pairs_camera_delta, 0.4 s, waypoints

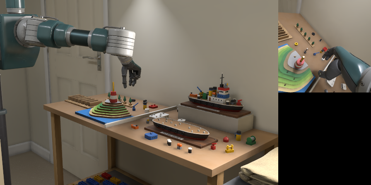R -52 -40 1666, -4 97 22, 48 -18 86, 47, tips 15 16 124, 24 78 126, 7 78 125, -10 41 65, -21 39 58. Base. Camera 1279, 0 -98 -21

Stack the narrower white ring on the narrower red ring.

position x=+83 y=+66 z=+79 rotation rx=-1.4 ry=+16.8 rz=+1.9 thumb thumb_x=+0 thumb_y=+0 thumb_z=+0 index index_x=+0 index_y=+0 index_z=+0 middle middle_x=+0 middle_y=+0 middle_z=+0 ring ring_x=+0 ring_y=+0 ring_z=+1 little little_x=+0 little_y=+0 little_z=+0 | base forward=+0 left=+0 turn_left=+0.0
